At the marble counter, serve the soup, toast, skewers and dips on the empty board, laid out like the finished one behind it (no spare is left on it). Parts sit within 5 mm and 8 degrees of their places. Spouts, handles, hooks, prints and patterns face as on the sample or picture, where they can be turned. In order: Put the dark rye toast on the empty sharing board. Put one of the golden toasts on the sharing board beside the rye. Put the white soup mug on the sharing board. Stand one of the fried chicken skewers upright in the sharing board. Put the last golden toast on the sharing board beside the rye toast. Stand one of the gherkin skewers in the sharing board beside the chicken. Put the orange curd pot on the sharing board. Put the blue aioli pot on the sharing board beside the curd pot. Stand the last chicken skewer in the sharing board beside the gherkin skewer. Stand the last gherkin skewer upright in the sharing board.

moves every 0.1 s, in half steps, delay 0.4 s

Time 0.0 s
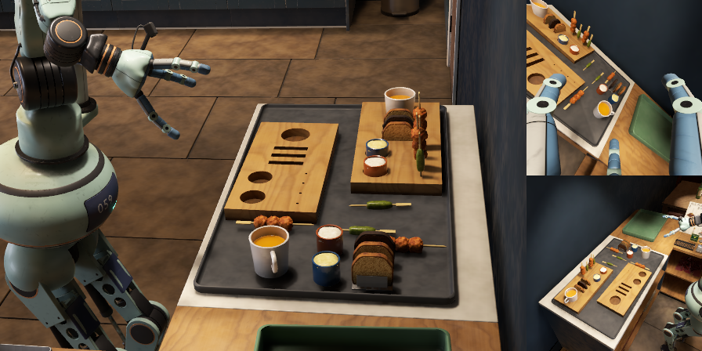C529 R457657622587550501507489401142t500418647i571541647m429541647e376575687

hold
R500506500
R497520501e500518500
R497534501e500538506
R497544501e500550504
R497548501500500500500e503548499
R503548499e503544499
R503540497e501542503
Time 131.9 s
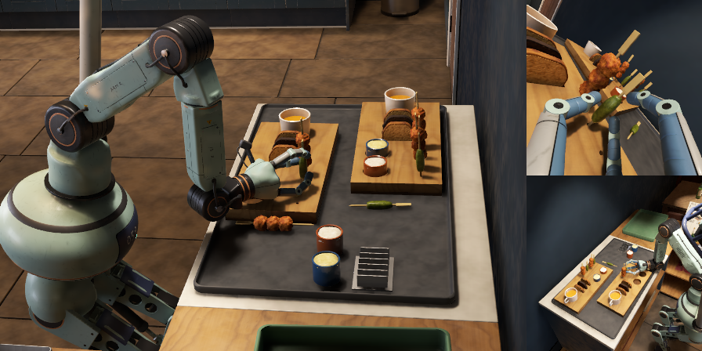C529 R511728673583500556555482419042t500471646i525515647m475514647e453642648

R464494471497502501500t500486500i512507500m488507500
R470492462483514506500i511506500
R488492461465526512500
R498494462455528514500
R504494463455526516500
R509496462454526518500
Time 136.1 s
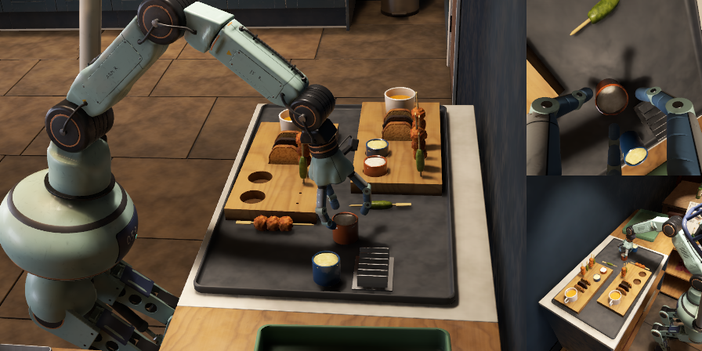C529 R532734627523597496534488407070t500457646i537522647m463521647e448630660

hold
hold
hold
Rt500504500i496497500m504498500
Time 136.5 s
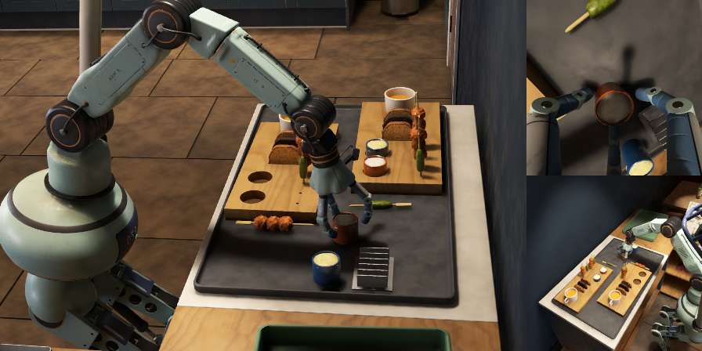C529 R532739628523597496534488407070t500457646i537522647m463521647e450632659

hold
Rt500504500i496497500m504498500
Rt500504500i495497500m504498500
Rt500504500i495497500m504497500
Rt500504500i495497500m504497500
Rt500504501i495497500m504497500
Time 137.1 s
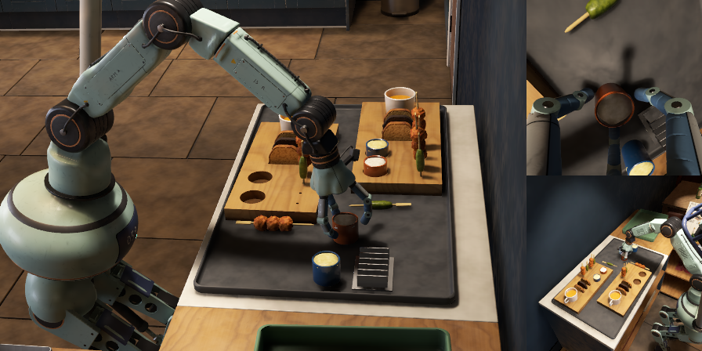C529 R532739628523597496534488407062t500461646i534519647m466519647e450632659

Rt500499501i499500500m505498500
Rt500502500i495498499m504498499
Rt500506498i491495497m508496497
Rt500509497i488493496m510495496
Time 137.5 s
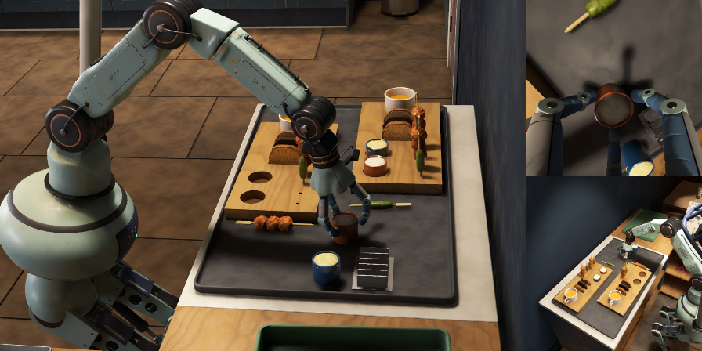C529 R532739628523597496534488407054t500465647i530517647m470517647e450632659

hold
Rt500507498i490494496m509495497
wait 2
R497472501
R491448505
R464444524498494499500
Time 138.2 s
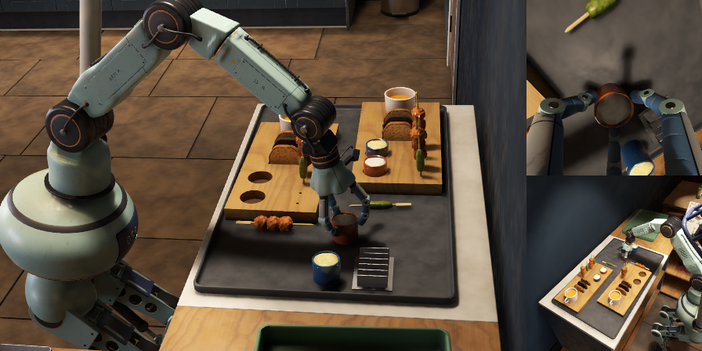C529 R532739628523597496534488407051t500465646i529517646m471516646e450632659

R434456547500486500500
R416468559500480500500
R413478562500478500500
R412486564501474503500
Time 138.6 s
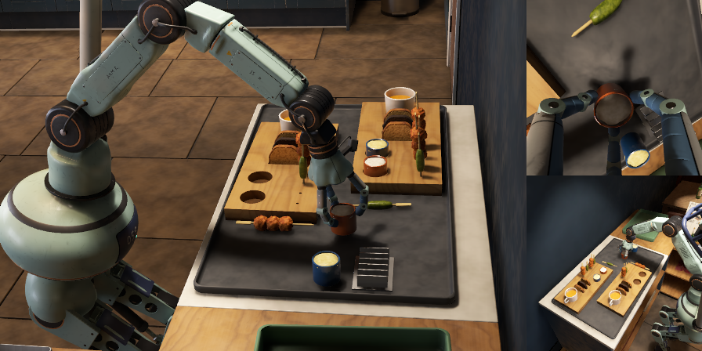C529 R527729631524597496537487408051t500465646i529516646m471516646e444626662

R412490564501474503500
R409490565501474503500
R410492563501474503500
R413498562501476503500i491494498
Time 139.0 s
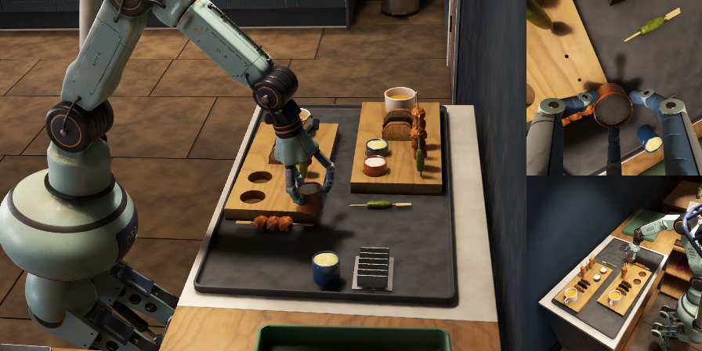C529 R508725645524597500553487416051t500465646i529516646m471516646e429614670

R419504558502482501500
R445520540502488501500
R470532520
R491524507499498502500
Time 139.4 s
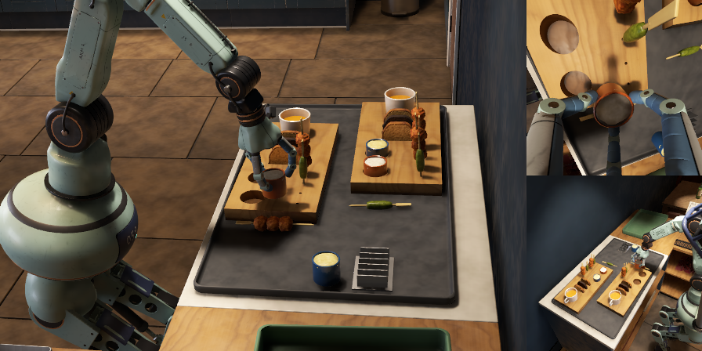C529 R488724659523597504567487427051t500465646i529516646m471516646e413607676

hold
hold
hold
R500506500501500503500
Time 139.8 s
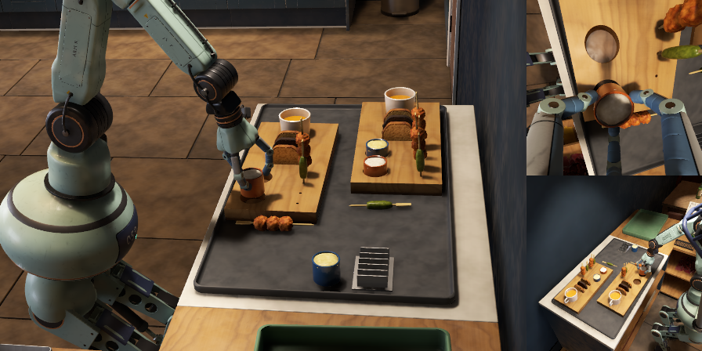C529 R482729663523597505570487430052t500465646i529516647m471516646e410606678

R500514500
R500516500
R500518500
R500518500
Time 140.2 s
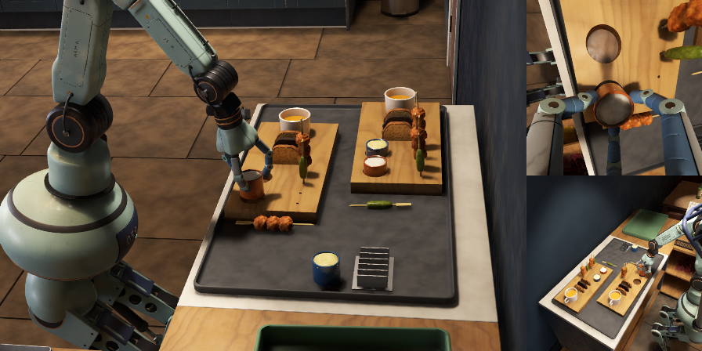C529 R482729663522597506570488430052t500465646i529516647m471516646e410606678

R500518500
R500518500
R500516500
hold
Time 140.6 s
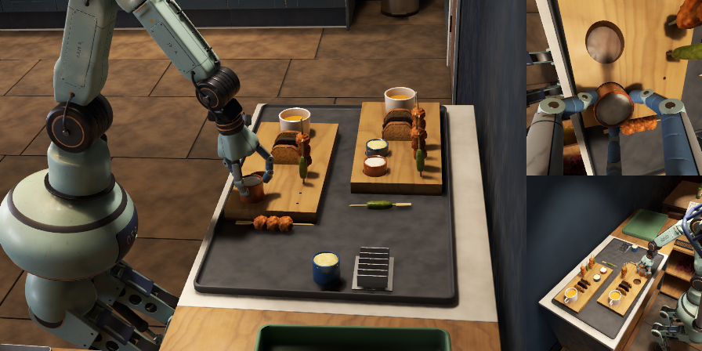C529 R482733663522597506571489430052t500465646i529516647m471516646e414607677

Ri491493497
hold
hold
R500500500t500504499i495497499m504497499
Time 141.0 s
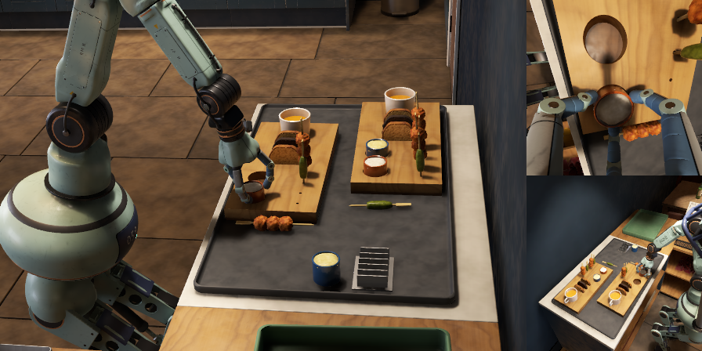C529 R482737663522597506571489430052t500465646i529516647m471516646e416608676

Rt500501500i500501500m499500500
Rt500498500i502501500m498501500
Rt500496500i504502500m497502500
Rt500493500i507504500m494504500
hold
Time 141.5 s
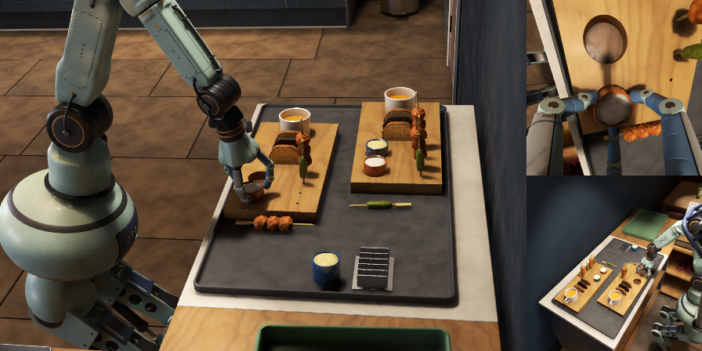C529 R482737663522597506571488430052t500465646i529516647m471516646e416608676

Rt500497500
Ri501501500
hold
hold
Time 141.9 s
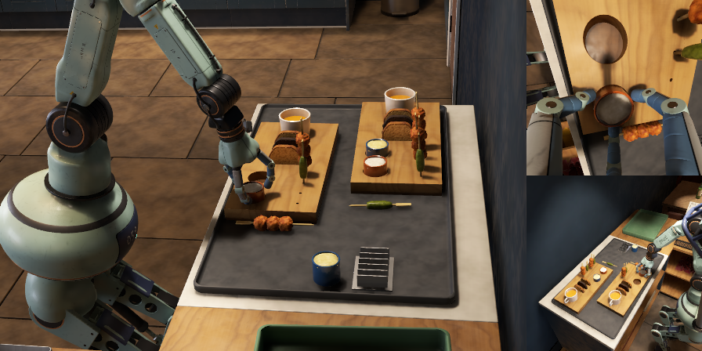C529 R482737663522597506571488430065t500458647i535520647m466519646e416608676

R500478500t500499500i501501500m499501500
R501452498
R509434482498506499500
R521430463498512499500
R532444442500516500500
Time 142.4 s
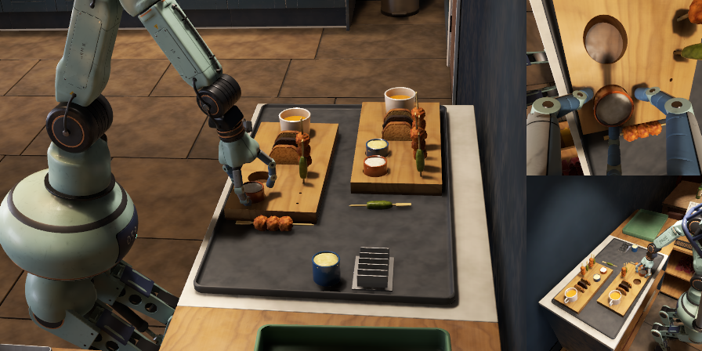C529 R482736663521597506571489430068t500458647i536521647m464521646e415607676

R541466424500520500500
R547482415500524500500
R548492412500526500500
R546496413498526499500
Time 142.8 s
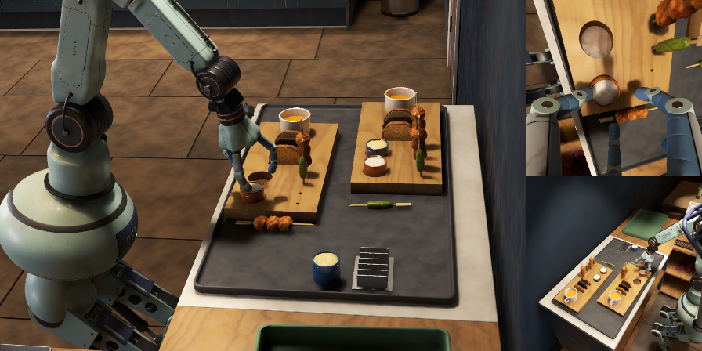C529 R485722658522597504566488426070t500457647i537522647m463521646e409605678

R546498411498528499500
R548500412498528499500
R548502412498528499500
R548502413499526497500
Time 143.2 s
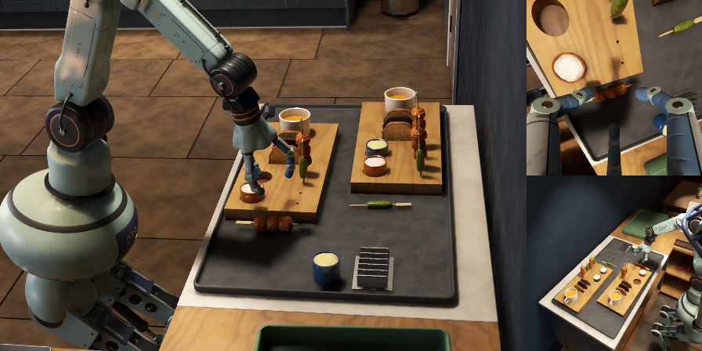C529 R495718639523597500552488415070t500457647i537522647m463521646e419609671

R546502411499526497500
R546506413498524499500
R547514415498522499500
R543528420498520499500
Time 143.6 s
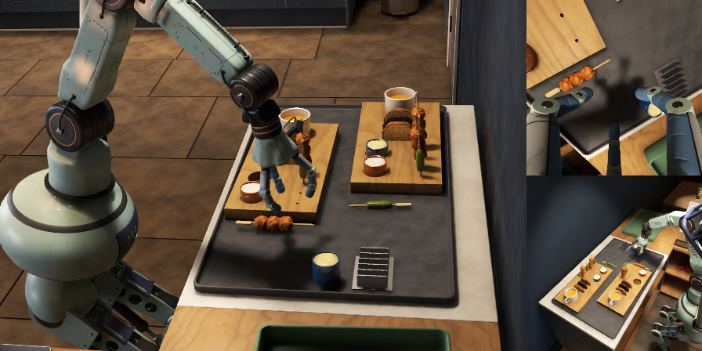C529 R506718619522597496533488406070t500457647i537522647m463521646e429616662

R535540434499516497500
R520546461499510497500
R508546486
R500528500
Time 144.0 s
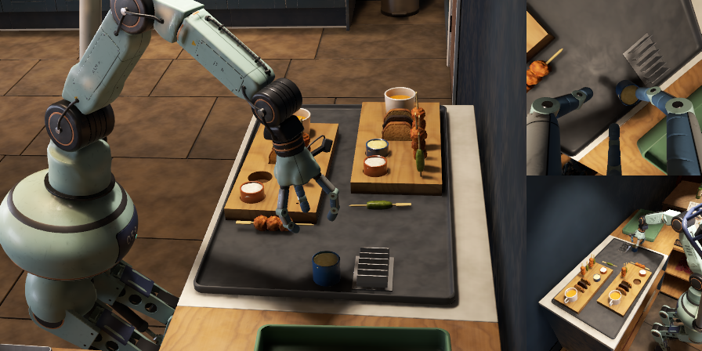C529 R516720600521597492515488402070t500457647i537522647m463521646e440627651

R499510502498500499500
hold
hold
R500508500
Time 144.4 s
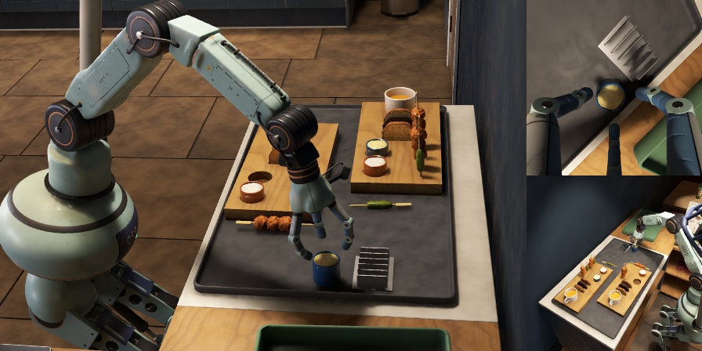C529 R520730593521597490509488401070t500457647i537522647m463521646e444632647

R500518500
R500526500
R500530500
R500526500
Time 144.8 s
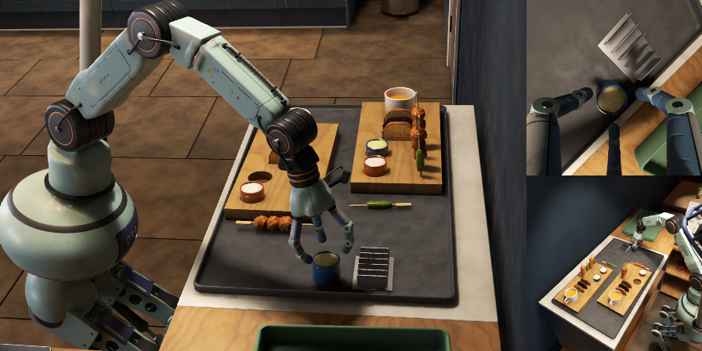C529 R520731593522597490509487401070t500457647i537522647m463521646e444632647

R500522500
R500514500
R500504500
hold
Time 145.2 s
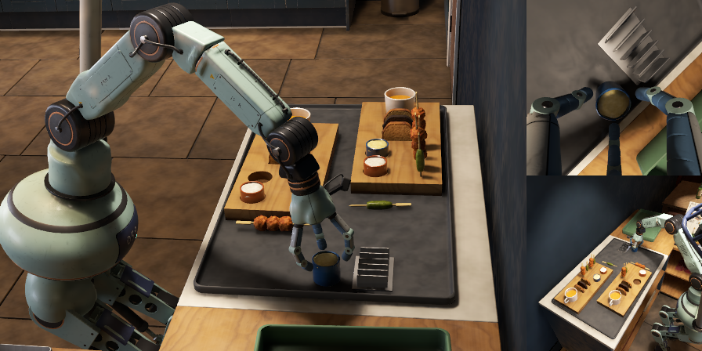C529 R520736593522597490509487401070t500457647i537522647m463521646e446635646

hold
Rt500505500i495497500m504498500
hold
Rt500505500m504498500
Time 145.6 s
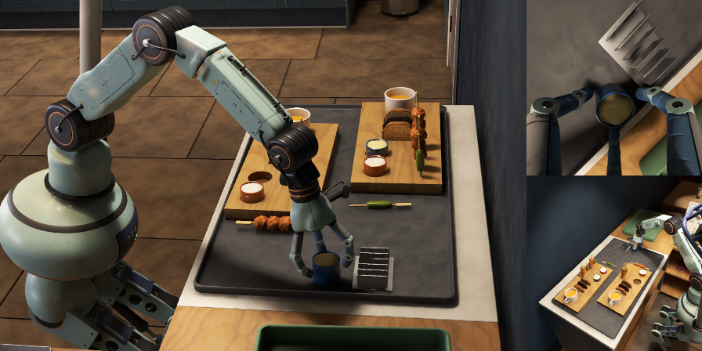C529 R520738593522597490509487401070t500457647i537522647m463521646e446635646

Rt500505500i495497500m504498500
Rt500505500i495497500m504497500
Rt500505500i495497500m504497500
Rt500505500i500500499m504497500
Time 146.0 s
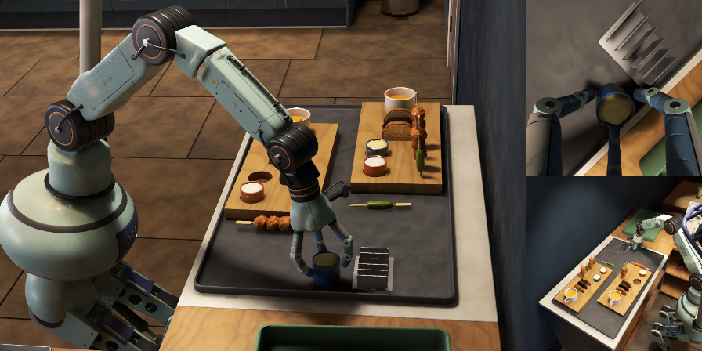C529 R520738593522597490509487401061t500461647i533519647m466520646e446635646

Rt500502500i497498499m502499500
Rt500505498i492495497m507496498
Rt500507497i487492496m510494496
Rm510494497
Ri489494497
